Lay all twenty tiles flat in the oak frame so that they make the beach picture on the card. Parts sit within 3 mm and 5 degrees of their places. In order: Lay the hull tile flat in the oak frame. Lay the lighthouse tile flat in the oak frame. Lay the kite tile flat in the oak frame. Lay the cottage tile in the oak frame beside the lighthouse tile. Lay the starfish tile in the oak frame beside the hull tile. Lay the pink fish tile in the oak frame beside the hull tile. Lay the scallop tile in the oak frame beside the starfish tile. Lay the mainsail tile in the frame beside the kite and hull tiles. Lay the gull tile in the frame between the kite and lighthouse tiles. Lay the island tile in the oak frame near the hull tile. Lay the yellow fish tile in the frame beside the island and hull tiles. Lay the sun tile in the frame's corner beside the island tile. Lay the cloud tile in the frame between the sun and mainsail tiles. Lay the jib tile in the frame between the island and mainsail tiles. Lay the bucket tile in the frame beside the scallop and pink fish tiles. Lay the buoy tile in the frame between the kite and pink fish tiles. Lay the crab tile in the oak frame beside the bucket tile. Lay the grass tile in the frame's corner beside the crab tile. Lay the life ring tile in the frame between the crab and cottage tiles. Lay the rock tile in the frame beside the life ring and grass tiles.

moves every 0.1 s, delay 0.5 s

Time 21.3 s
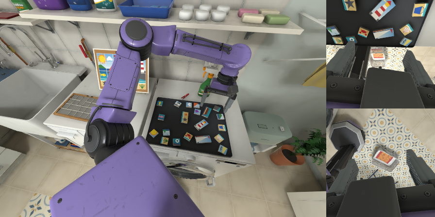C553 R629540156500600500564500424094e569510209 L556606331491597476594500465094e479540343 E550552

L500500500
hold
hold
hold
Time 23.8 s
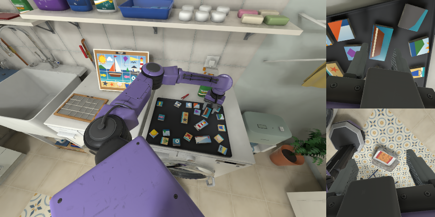C553 R629540156500600500564500424094e569511210 L569645357500600500585500447047e487576349 E550552

L500512501
L500513501
L500512500
L500509500
L500506500
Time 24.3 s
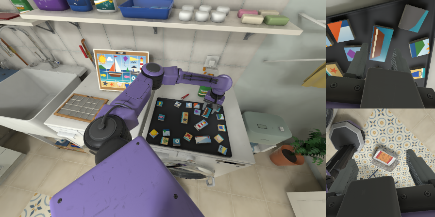C553 R629540156500600500564500424094e569510210 L569645357500600500585500447047e487576349 E550552

L500504500
hold
hold
hold
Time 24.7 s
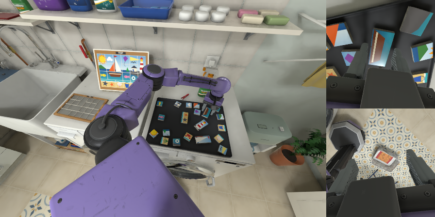C553 R629540156500600500564500424094e569510210 L569649357500600500585500447047e487577349 E550552

L499500500500500500460
L499500500500500500460
L500500500500500500463
L500500500
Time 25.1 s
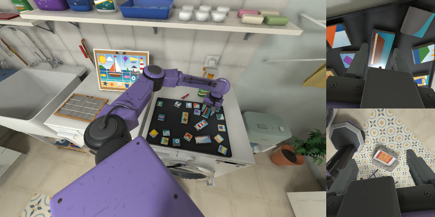C553 R629540156500600500564500424094e569510210 L569651357500600500585500447047e488578349 E550552

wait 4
L500491500e498500501
L500482500
L499470500
L496464500
L487464501500502500500
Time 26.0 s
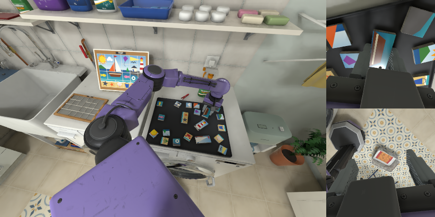C553 R629540156500600500564500424094e569510210 L569651357500600500585500447037e488578349 E550552

L475468503500504500500e473488508
L456477504500507500500
L439485507500510500500
L423493508500512500500
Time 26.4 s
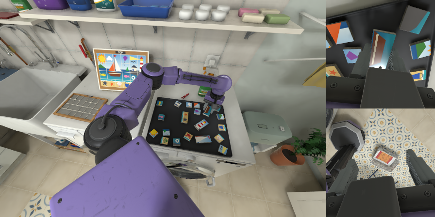C553 R629539156500600500564500424094e569510209 L569644357500600500585500447037e487576349 E550552

L413497508500514501500e415503501
L408499508500515501500e411507493
L406500508500515501500
L405500508500515501500
